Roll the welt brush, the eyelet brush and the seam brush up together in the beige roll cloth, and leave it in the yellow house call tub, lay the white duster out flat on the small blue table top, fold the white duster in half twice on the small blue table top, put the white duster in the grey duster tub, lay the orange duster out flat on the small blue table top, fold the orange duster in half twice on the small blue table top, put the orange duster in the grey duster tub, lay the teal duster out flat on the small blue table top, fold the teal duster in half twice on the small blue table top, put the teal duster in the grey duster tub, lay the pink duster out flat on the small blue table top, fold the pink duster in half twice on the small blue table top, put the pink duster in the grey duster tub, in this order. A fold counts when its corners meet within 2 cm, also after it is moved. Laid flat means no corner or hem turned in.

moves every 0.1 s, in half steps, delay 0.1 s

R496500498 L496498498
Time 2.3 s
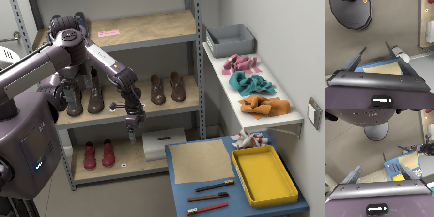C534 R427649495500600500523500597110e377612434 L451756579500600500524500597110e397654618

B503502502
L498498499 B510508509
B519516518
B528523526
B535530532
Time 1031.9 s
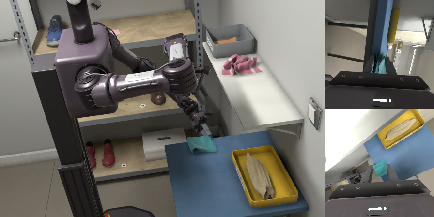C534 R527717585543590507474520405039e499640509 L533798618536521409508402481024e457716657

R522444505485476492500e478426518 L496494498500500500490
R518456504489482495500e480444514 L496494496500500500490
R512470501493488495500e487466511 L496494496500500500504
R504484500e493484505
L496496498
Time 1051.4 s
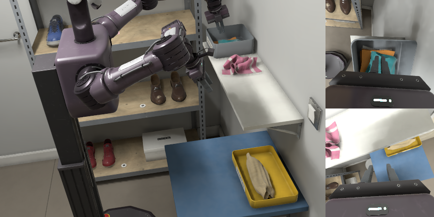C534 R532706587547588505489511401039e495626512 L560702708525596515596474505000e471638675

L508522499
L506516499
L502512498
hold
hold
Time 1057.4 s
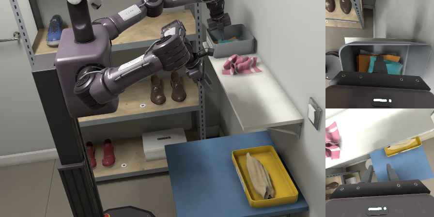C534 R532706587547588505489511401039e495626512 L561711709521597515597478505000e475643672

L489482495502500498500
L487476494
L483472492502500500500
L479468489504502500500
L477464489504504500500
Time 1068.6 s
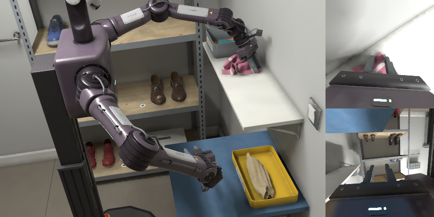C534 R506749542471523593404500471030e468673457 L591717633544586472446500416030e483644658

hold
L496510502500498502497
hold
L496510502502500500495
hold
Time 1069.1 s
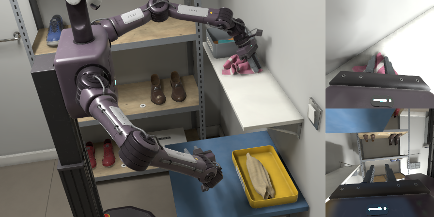C534 R506749542471523593404500471030e468673457 L591717633544585472446501416020e483644658

hold
L496510504500500502500
L496510504500500502496
hold
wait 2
L494512501500500502496
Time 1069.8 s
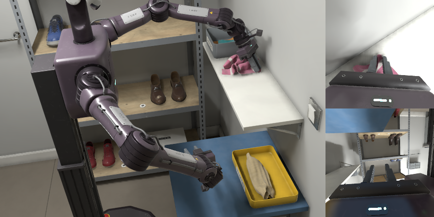C534 R506749542471523593404500471030e468673457 L591717633544585472446500416016e483644658

hold
L494510503502500502494
L494510503502500502494
L496512502500500500495
hold
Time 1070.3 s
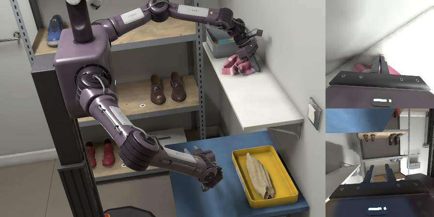C534 R506749542471523593404500471030e468673457 L591717633544586472446501416002e483644658

L494510503
hold
L496512502
hold
hold
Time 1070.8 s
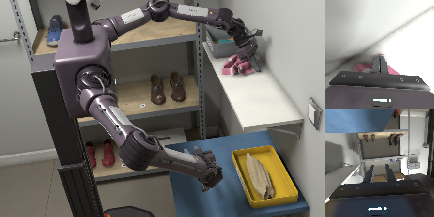C534 R506749542471523593404500471030e468673457 L591717633544585472446501416002e483644658

hold
L494508503
L494504501
L492494501502500504500
L490484501
L490474499
L488468499
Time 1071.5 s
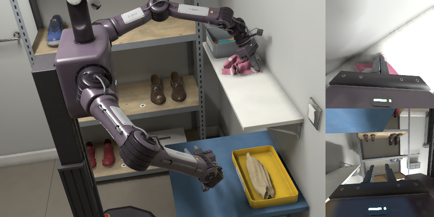C534 R507749542471523593404500471030e467673457 L590715633543586473446500416002e483642658

L488464501
L488464499
L488458497
L485452494498498500500
L479438491498498498500
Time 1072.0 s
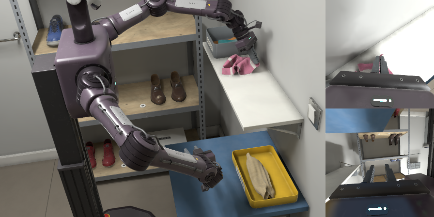C534 R506749542471523593404500471030e467673457 L588704632543586473446500416002e480636660

L471428489498496498500
L467420486496496496500
L464422484496496496500
L462428481498494498500
L462438481500494498500
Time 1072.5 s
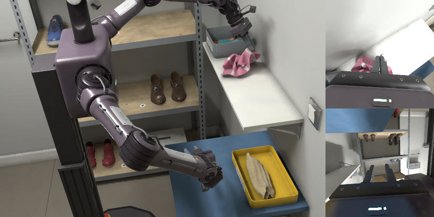C534 R506749542471523593404500471030e467673457 L581684627547584472449500414002e472625665

L458448481500496500500
L452456478500496502500
L444460479502494502500
L436462476502494502500
L433464474502494504500
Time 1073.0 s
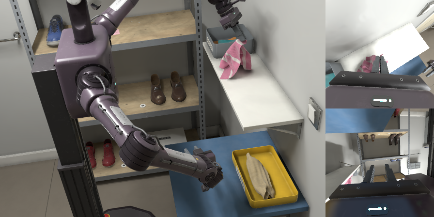C534 R506749542471523593404500471030e468673457 L568671621548584476454501411002e464618670

L429468473504494504500
L429474473504494504500e476476501
L429480473501494506500e478478501
L428490475499492506500e481486504
L430498476499492506500
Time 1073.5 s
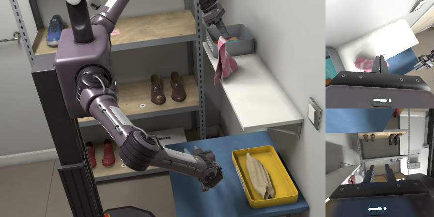C534 R506749542471523593404500471030e468673457 L549664613546587480459500409002e456612672

L428506475497494508500
L424516475495492509500
L420524476493492509500
L420528476491492511500
L426532477491492511500
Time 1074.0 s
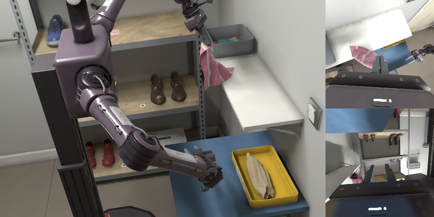C534 R506749542471523593404500471030e468673457 L529668606541589480467494406002e452614678

L432536480491492511500e494510513
L442538483493492511500
L451536486493494511500
L461540489491494511500
L465546492491494509500
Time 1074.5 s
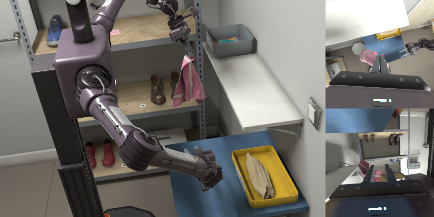C534 R506749542471523593404500471030e468673457 L513679600533591475475483405002e451618682

L467552492493494509500
L468554494493494509500
L470556494493496509500
L472554495493496509500
L478548495493496507500e507520507
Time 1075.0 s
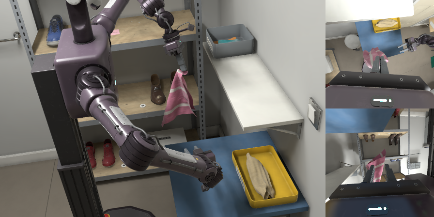C534 R506749542471523593404500471030e468673457 L505694598526592471481475405002e454625685

L482542496493496505500
L486530498496496504500
L490518501498498504500
L492508501
hold
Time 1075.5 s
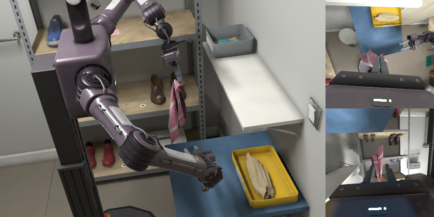C534 R506749542471523593404500471030e468673457 L502703597523592468486470406002e455628686

hold
hold
hold
hold
L500498502
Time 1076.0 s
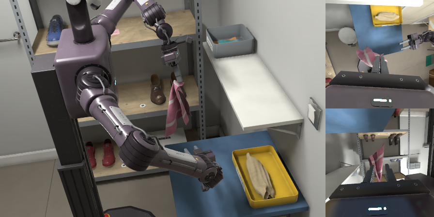C534 R506749542471523593404500471030e468673457 L502703597523592468486470406002e455628686

hold
hold
L498500502
hold
hold
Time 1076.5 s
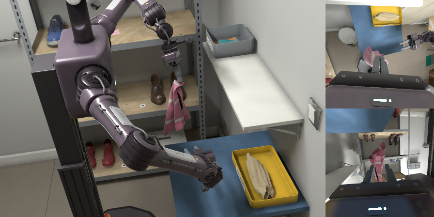C534 R506749542471523593404500471030e468673457 L502703597523592468486470406002e455628686

hold
hold
hold
hold
hold
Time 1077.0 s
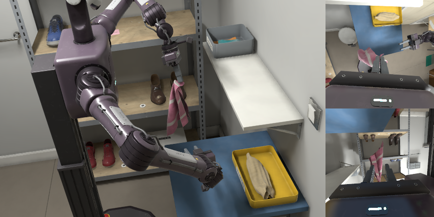C534 R506749542471523593404500471030e468673457 L502703597523592468486470406002e455628686

hold
hold
hold
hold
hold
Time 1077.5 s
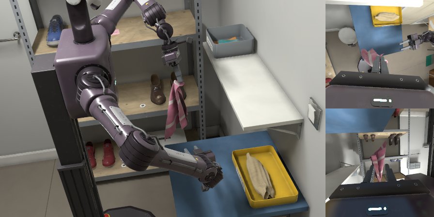C534 R506749542471523593404500471030e468673457 L502703597523592468486470406002e455628686

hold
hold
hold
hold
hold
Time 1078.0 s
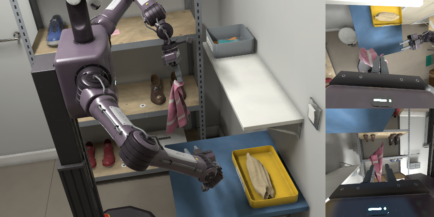C534 R506749542471523593404500471030e468673457 L502703597523592468486470406002e455628686

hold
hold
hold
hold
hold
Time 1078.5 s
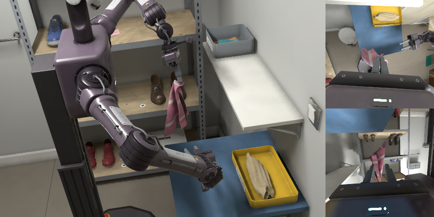C534 R506749542471523593404500471030e468673457 L502703597523592468486470406002e455628686

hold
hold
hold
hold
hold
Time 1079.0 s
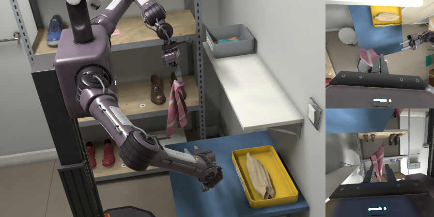C534 R506749542471523593404500471030e468673457 L502703597523592468486470406002e455628686

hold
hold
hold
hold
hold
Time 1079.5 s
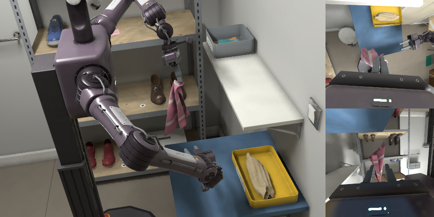C534 R506749542471523593404500471030e468673457 L502703597523592468486470406002e455628686

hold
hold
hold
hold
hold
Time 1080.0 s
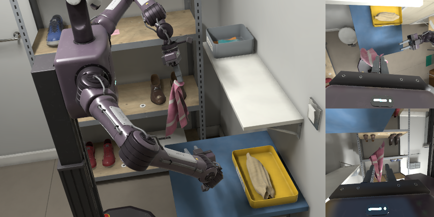C534 R506749542471523593404500471030e468673457 L502703597523592468486470406002e455628686

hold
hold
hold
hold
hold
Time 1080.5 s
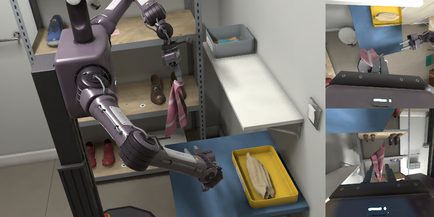C534 R506749542471523593404500471030e468673457 L502703597523592468486470406002e455628686

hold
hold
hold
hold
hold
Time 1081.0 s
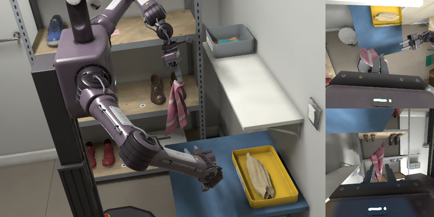C534 R506749542471523593404500471030e468673457 L502703597523592468486470406002e455628686

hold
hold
R497498506 L496498502500496500500
R499498510 L498498500500494500500
R500500514502502500500 L498498500500488498500
R502502520 L498498502500482498500
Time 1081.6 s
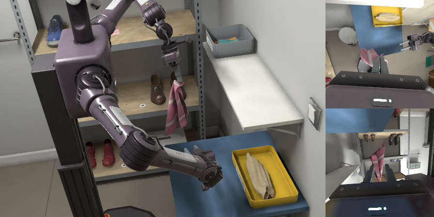C534 R507749543472522593404500471030e468674458 L502703597524592469489470405002e456628686

R501502526 L498498502500478500500
R500500532502502500500 L498498502500474500500
R502500536 L498498502498472500500
R503502539500504500500 L498498502500468498500
R503502541502504500500 L498498502500466498500e513480475
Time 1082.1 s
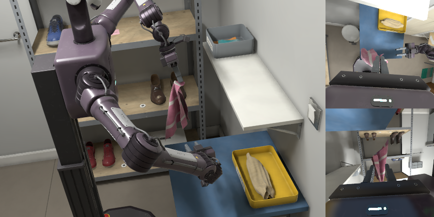C534 R508750551473521594404500473030e470677460 L502702597531592475512470405002e458626683

R503504541 L498498500500466498500
R503502541502502500500 L496498500500464500500
R503502541502504500500 L496498502500464500500
R503502541502504500500 L498498502500466500500
R503502539 L496498502500468500500
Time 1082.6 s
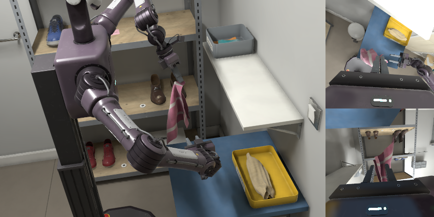C534 R509751563476519595403500475030e473682464 L502702597538591487542470414002e462621674

R504502537502502500500 L496498502500470500500e512482469
R502502532 L496498502500472498500e506474468
R501502528500502500500 L496498504500476498500e498470470
R501500524 L496498502500482500500
R498500518500502500500 L496498502500486500500
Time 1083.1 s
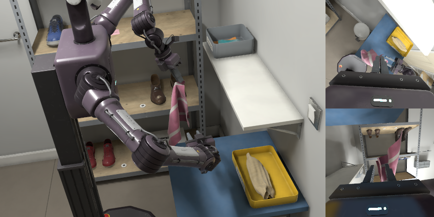C534 R511752571477517596403500477030e475686467 L502702597541591498562470428002e463614666

R499500510 L498498502498492500500
R499500506 L498498502498496500500
hold
hold
hold
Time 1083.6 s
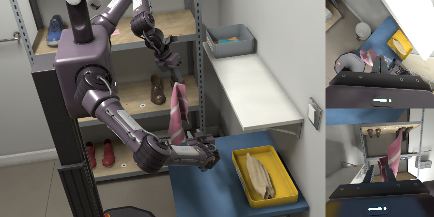C534 R511752573478517596403500478030e475686468 L502702597541591499566470432002e464614665

hold
hold
R496498500
hold
hold
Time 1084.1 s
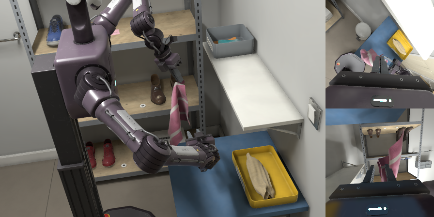C534 R511752573478517596403500478030e475686468 L502702597541591499566470431002e464614665

hold
hold
hold
R495498507500502500500
R494498513500504500497
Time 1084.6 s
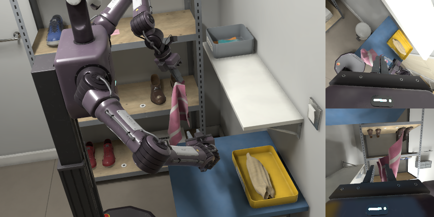C534 R511752573478517596402500478030e475686468 L502702597541591499566470431002e464614665

R493500521500506498500
R493500529500508498500
R492498533500508500500e503508508
R492498533500508500500e503508508
R492498531500506500500e505510511
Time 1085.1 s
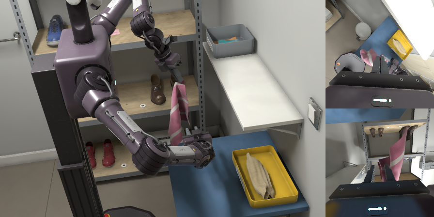C534 R509752580484517597401500484027e474688468 L502702597541591499566470431002e464614665

R493500529500504500500
R495500526
R493500523500500500497 L498500502
R493502523
R495502524
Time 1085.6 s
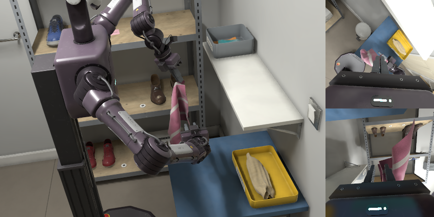C534 R508753587487517598401500486027e476691471 L502702597541591499566470431002e464614665

R495502522
R496500518
R496500514
R497500510
hold
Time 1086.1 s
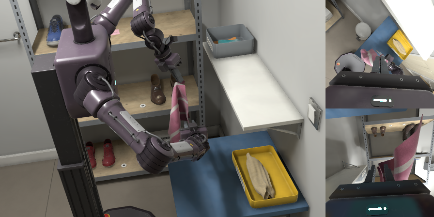C534 R507753592487517598401500486024e477693474 L502702597541591499566470431002e464614665

hold
hold
hold
hold
R498500504500500498492
R497502506500500498484
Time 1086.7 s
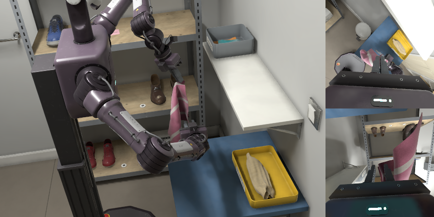C534 R507753592487517598401501486024e477693474 L502702597541591499566470431002e464614665

hold
hold
hold
hold
R498498502500500500497
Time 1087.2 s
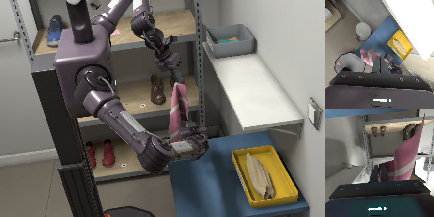C534 R507754593487517598401501486007e477693474 L502702597541591499566470431002e464614665

hold
R498500502500500500506
R498500500
hold
hold
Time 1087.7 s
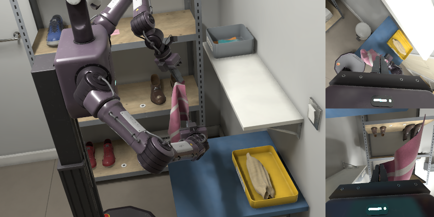C534 R507754593487517598401501486006e477693474 L502702597541591499566470431002e464614665

hold
R498498502500500500495
hold
hold
hold
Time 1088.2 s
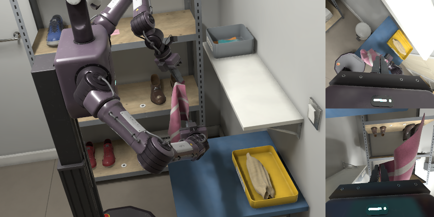C534 R507754593487517598401500486002e477693474 L502702597541591499566470431002e464614665

hold
hold
hold
hold
hold
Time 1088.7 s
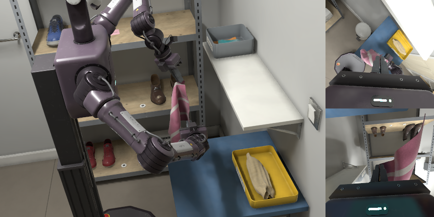C534 R507754593487517598401500486002e477693474 L502702597541591499566470431002e464614665

hold
hold
hold
hold
R496498496496500500500 L496500504500500502500
R495496491492500499500 L493500505
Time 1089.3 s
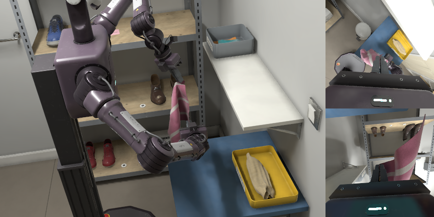C534 R507754593487518597401500486002e477693474 L502702597540591499566470431002e464614666

R492494485488500501500 L489502507500500504500
R486492478484500500500 L487504509499498508500
R483490472480500500500 L484506512499498510500
R482488468476500501500 L482506514499498510500
R482486466472500501500 L480508514499498512500
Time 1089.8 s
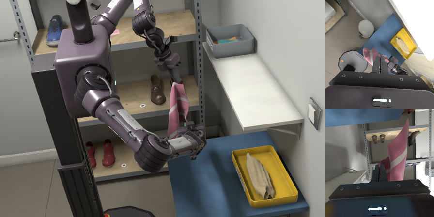C534 R504752586487534593401498487002e475684467 L499704599534594499569474432002e463616669

R480486461470500500500 L478508514498498514500
R479486459470498502500 L478510512498498514500
R478486461470498502500e496458483 L478510512496498514500
R478486463470500502500e496460485 L479510508496498514500
R480484463471500503500 L479512506498498514500
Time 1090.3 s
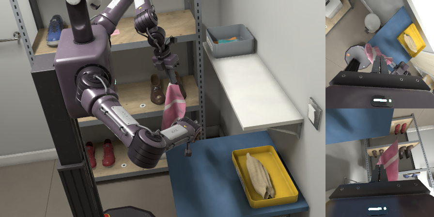C534 R499748575486559580401493488002e472673461 L494707602521598497573482434002e462619673

R478486463473498503500 L477514503498498514500e502506502
R478486463473498503500 L476516501498498516500
R476484463471496503500 L474520501498498516500
R474482461471496505500 L472524501496496516500
R474482461471496507500 L470528500496496518500
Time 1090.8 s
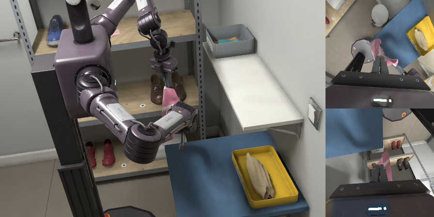C534 R493744564483577561401487489002e471666458 L488712602507600495576492436002e464622674

R474480463471494505500 L470528498496496518500
R472480464471494505500 L472528499496496518500
R474484467473494507500 L472528499498496518500
R475484473475494505500 L472528499498496516500
R477484477477496503500 L476526499498496514500
